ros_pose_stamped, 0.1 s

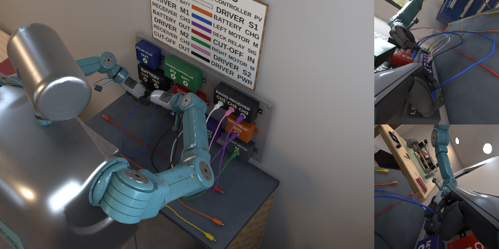R 504 117 158, 26 42 -87, -16 91 39, 0, tips 17 36 106, 19 53 108, 7 44 68. L 542 224 76, 32 -15 -94, -6 98 -18, 0, tips 19 -36 106, 20 -53 107, 7 -44 65. Base. Camera -295 -671 1308, 52 42 -74, 64 -77 0
right_pose: {position: {x: 0.5045, y: 0.1174, z: 0.1583}, orientation: {x: -0.053, y: 0.966, z: 0.207, w: 0.144}}
right_gripper: {position: 0.0000}
right_thumb: {thumb_x: 0.0172, thumb_y: 0.0363, thumb_z: 0.1065}
right_index: {index_x: 0.0194, index_y: 0.0533, index_z: 0.1079}
right_middle: {middle_x: 0.0068, middle_y: 0.0441, middle_z: 0.0682}
left_pose: {position: {x: 0.5422, y: 0.2239, z: 0.0760}, orientation: {x: -0.042, y: 0.983, z: -0.083, w: 0.159}}
left_gripper: {position: 0.0000}
left_thumb: {thumb_x: 0.0187, thumb_y: -0.0360, thumb_z: 0.1057}
left_index: {index_x: 0.0196, index_y: -0.0529, index_z: 0.1074}
left_middle: {middle_x: 0.0068, middle_y: -0.0440, middle_z: 0.0652}
base: {forward: 0.0000, left: 0.0000, turn_left: 0.000}

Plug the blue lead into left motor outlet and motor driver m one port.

right_pose: {position: {x: 0.5060, y: 0.1175, z: 0.1575}, orientation: {x: -0.052, y: 0.967, z: 0.207, w: 0.143}}
right_thumb: {thumb_x: 0.0177, thumb_y: 0.0383, thumb_z: 0.1051}
right_index: {index_x: 0.0193, index_y: 0.0510, index_z: 0.1068}
right_middle: {middle_x: 0.0068, middle_y: 0.0441, middle_z: 0.0683}
left_pose: {position: {x: 0.5459, y: 0.2240, z: 0.0780}, orientation: {x: -0.046, y: 0.982, z: -0.083, w: 0.161}}
left_gripper: {position: 0.0003}
left_thumb: {thumb_x: 0.0177, thumb_y: -0.0393, thumb_z: 0.1047}
left_index: {index_x: 0.0199, index_y: -0.0493, index_z: 0.1061}
left_middle: {middle_x: 0.0068, middle_y: -0.0440, middle_z: 0.0650}
